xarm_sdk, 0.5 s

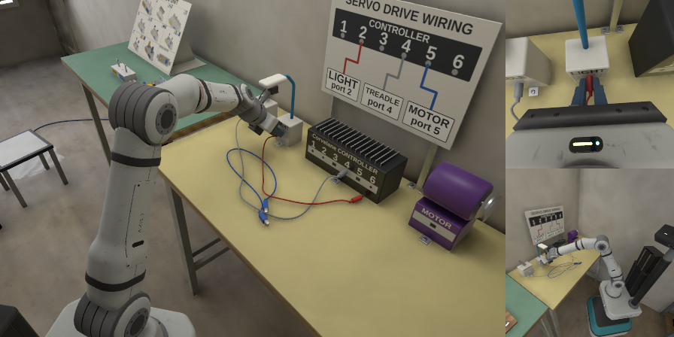R 706 -231 54, 52 -43 -74, -64 -77 -1, 12. Base. Camera -245 -354 681, 76 17 -63, 20 -98 -1
arm.set_servo_cartesian([705.7, -230.6, 54.2, -179.5, -42.0, -40.3])
arm.set_gripper_position(95)
base.move(0.0, 0.0, 0.0)

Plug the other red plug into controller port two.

arm.set_servo_cartesian([704.1, -230.2, 54.3, -179.6, -41.6, -40.3])
arm.set_gripper_position(211)
base.move(-0.3, 0.0, 0.0)
